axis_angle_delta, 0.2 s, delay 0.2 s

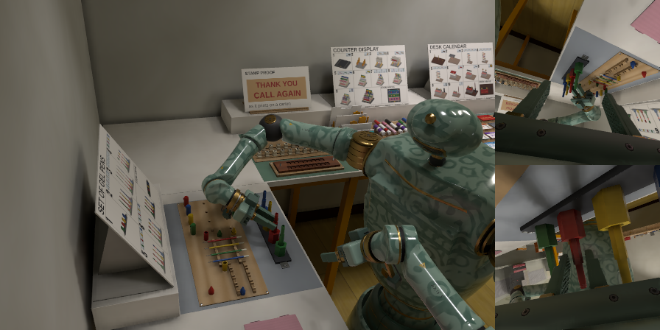R 386 -293 75, -65 63 -43, -69 -72 0, 24. L 385 -7 196, -2 -71 -71, 100 -2 0, 80. Base. Camera 990 510 901, -45 -72 -53, -87 50 5

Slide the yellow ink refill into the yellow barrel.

right position: 0.0 -0.1 5.7; rotation: -0.85 -0.51 -0.12 0.1
left position: 0.0 0.0 0.0
base: 0.0 0.0 0.0
